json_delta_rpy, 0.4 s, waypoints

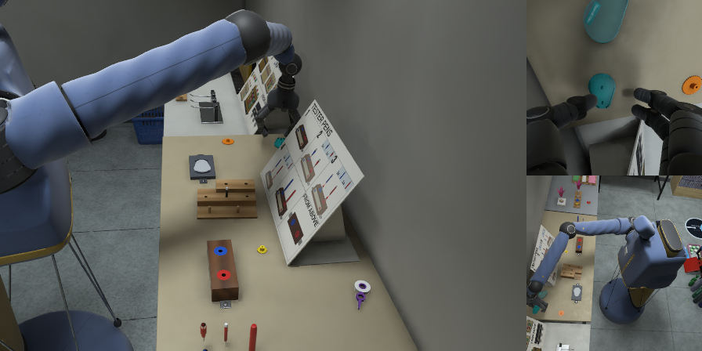R 873 241 45, -6 8 -99, -91 41 9, 57, tips 0 -38 168, 15 41 173, -15 41 173. Base. Camera 254 -1064 797, 34 77 -55, 93 -36 7

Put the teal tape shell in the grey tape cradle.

{"arm": {"position": {"x": 17.7, "y": -13.4, "z": -6.9}, "rotation": {"roll": -4.6, "pitch": -3.2, "yaw": 2.0}, "grip": 0.33, "thumb": {"thumb_x": 0.0, "thumb_y": -0.9, "thumb_z": -4.3}, "index": {"index_x": 0.0, "index_y": -2.7, "index_z": -8.4}, "middle": {"middle_x": 0.0, "middle_y": -2.7, "middle_z": -8.4}}}
